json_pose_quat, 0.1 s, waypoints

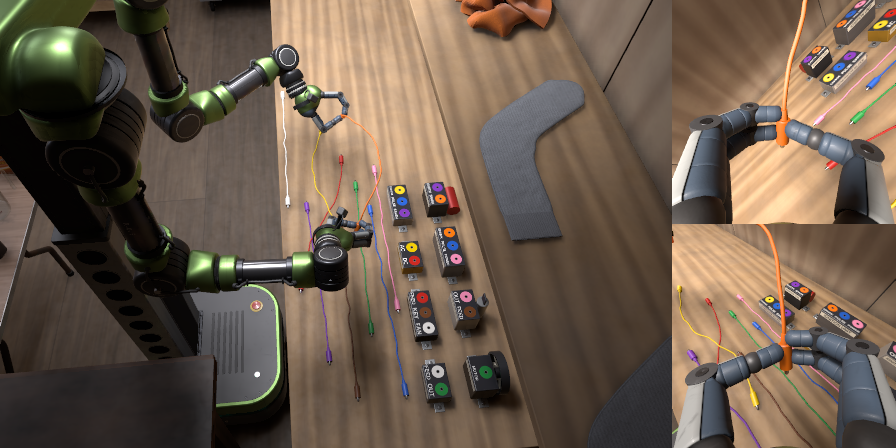R 500 -55 194, 62 62 -48, 75 -65 14, 3, tips 0 -9 124, 12 10 129, -12 13 131. L 504 319 194, 89 -28 -37, -46 -63 -62, 3, tips 0 9 123, 12 -10 130, -12 -12 131. Base. Camera 375 -796 1284, 5 57 -82, 100 -9 0
{"right": {"position": [0.500, -0.055, 0.194], "rotation": [0.157, -0.767, -0.390, -0.485], "gripper": 0.003, "thumb": [0.000, -0.009, 0.124], "index": [0.012, 0.010, 0.129], "middle": [-0.012, 0.013, 0.131]}, "left": {"position": [0.504, 0.319, 0.194], "rotation": [0.118, -0.718, 0.411, -0.549], "gripper": 0.003, "thumb": [0.000, 0.009, 0.123], "index": [0.012, -0.010, 0.130], "middle": [-0.012, -0.012, 0.131]}, "base": [0.000, 0.000, 0.000]}

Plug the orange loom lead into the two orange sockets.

{"right": {"position": [0.560, -0.074, 0.257], "rotation": [0.117, -0.722, -0.220, -0.645], "gripper": 0.000, "thumb": [0.000, 0.011, 0.109], "index": [0.012, -0.009, 0.116], "middle": [-0.012, -0.009, 0.116]}, "left": {"position": [0.561, 0.211, 0.258], "rotation": [-0.004, -0.701, 0.225, -0.677], "gripper": 0.000, "thumb": [0.000, -0.010, 0.109], "index": [0.012, 0.011, 0.116], "middle": [-0.012, 0.010, 0.116]}}
